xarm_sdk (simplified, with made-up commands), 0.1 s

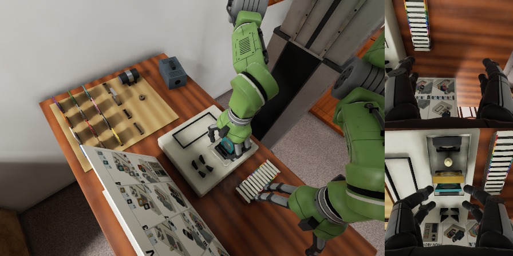R 340 64 106, 0 -1 -100, -1 100 -1, 58, tips 18 -37 147, 18 37 147, -18 36 146, -18 -37 147. L 382 306 151, 0 0 -100, -1 100 0, 126, tips 18 74 147, 18 -74 147, -18 -74 147, -18 74 147. Base. Camera 628 192 623, -39 -38 -83, -78 63 8
right.set_servo_cartesian([339.5, 64.2, 106.2, -179.6, -0.3, -179.7])
right.set_gripper_position(390)
right.move_thumb(18.4, -37.2, 147.2)
right.move_index(18.4, 36.6, 146.6)
right.move_middle(-18.4, 36.1, 146.1)
right.move_ring(-18.4, -36.9, 146.8)
left.set_servo_cartesian([382.4, 305.5, 150.7, -180.0, -0.1, -179.6])
left.set_gripper_position(850)
left.move_thumb(18.4, 74.0, 146.6)
left.move_index(18.4, -74.1, 146.5)
left.move_middle(-18.4, -74.1, 146.5)
left.move_ring(-18.4, 74.1, 146.5)
base.move(0.0, 0.0, 0.0)

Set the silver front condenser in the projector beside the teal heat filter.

right.set_servo_cartesian([340.5, 63.3, 125.2, -179.5, -0.3, -179.6])
right.set_gripper_position(391)
right.move_index(18.4, 36.4, 146.6)
right.move_middle(-18.4, 36.5, 146.1)
right.move_ring(-18.4, -37.3, 146.8)
left.set_servo_cartesian([382.3, 305.4, 150.7, -180.0, -0.1, -179.6])
base.move(-0.1, 0.0, 0.0)
